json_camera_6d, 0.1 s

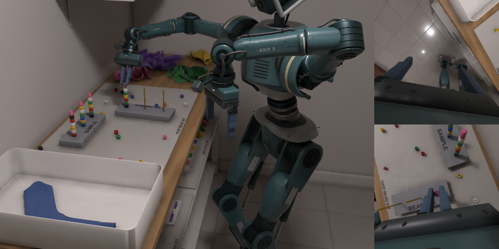R -266 -182 1768, -17 99 -3, -95 -15 26, 13. L 91 -2 1161, -1 89 46, -41 -42 81, 110. Base. Camera 805, 1 -89 -46
{"right": {"position": [-0.266, -0.182, 1.768], "rotation": [-0.255, -0.073, -0.964, -0.953, -0.151, 0.263], "gripper": 0.013}, "left": {"position": [0.091, -0.002, 1.161], "rotation": [-0.911, 0.182, -0.371, -0.413, -0.419, 0.809], "gripper": 0.110}, "base": [0.000, 0.000, 0.000]}

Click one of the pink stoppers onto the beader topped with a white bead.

{"right": {"position": [-0.266, -0.177, 1.771], "rotation": [-0.254, -0.073, -0.964, -0.953, -0.151, 0.263], "gripper": 0.007}, "left": {"position": [0.091, -0.002, 1.161], "rotation": [-0.911, 0.182, -0.371, -0.413, -0.418, 0.809], "gripper": 0.110}, "base": [0.000, 0.000, 0.000]}
